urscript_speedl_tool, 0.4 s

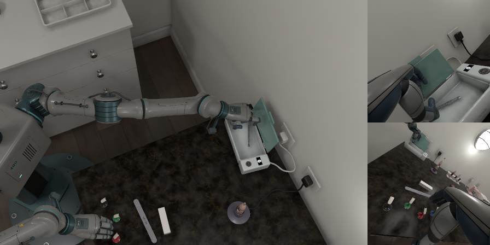R -287 1437 233, 0 100 0, 100 0 5, 93, tips 15 -10 122, 21 103 119, 4 105 123, -13 105 119, -28 102 98. L 262 1480 614, 39 92 -9, -92 39 -4, 19, tips 16 -22 107, 16 -76 108, 7 -36 86, -8 -31 78, -18 -32 70. Camera 1571, 1 92 39, 100 -1 0

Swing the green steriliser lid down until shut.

speedl(in_tool([0.000, 0.000, 0.000, 0.00, 0.00, 0.00]), a=5) # right
rq_move(0) # right
set_thumb([0.000, 0.000, 0.000]) # right
set_index([0.000, 0.000, 0.000]) # right
set_middle([0.000, 0.000, 0.000]) # right
set_ring([0.000, 0.000, 0.000]) # right
set_little([0.000, 0.000, 0.000]) # right
speedl(in_tool([-0.048, -0.026, -0.084, 0.11, -0.13, -0.04]), a=5) # left
rq_move(139) # left
set_thumb([0.001, 0.023, 0.021]) # left
set_index([0.000, -0.011, 0.014]) # left
set_middle([0.000, 0.000, 0.000]) # left
set_ring([0.000, 0.000, 0.000]) # left
set_little([0.000, 0.000, 0.000]) # left
